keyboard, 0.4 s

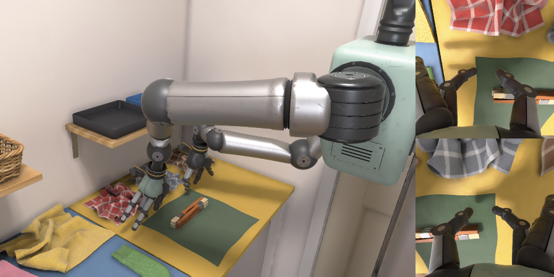R -2 698 1148, -11 99 7, 54 0 84, 35, tips 0 -31 146, 23 102 130, 0 21 147, -23 100 131. L -133 698 955, -11 99 8, 54 0 84, 34, tips 0 30 145, 23 -103 129, 0 -21 147, -23 -99 132. Base. Camera 1549, 3 41 91, 100 -8 0

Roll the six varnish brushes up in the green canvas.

R> a4 f7 w1 x7 thumb 0 2 0 index 0 2 -1 middle 0 0 -1 L> a2 f7 w4 x7 thumb 0 -2 0 index 0 1 0 middle 0 0 -1 ring 0 0 1
